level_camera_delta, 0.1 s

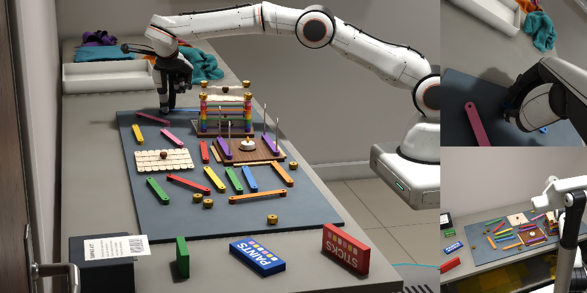R -163 678 2112, 0 100 -1, 10 1 100, 11, tips 21 52 176, 34 84 178, 9 84 178, -14 57 89, -30 56 80. Base. Camera 711, 0 36 93, 100 0 0

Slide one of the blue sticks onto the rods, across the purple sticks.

R499496499500500500489t502519494i498489497m499491496r500500496l501501497 B500500500
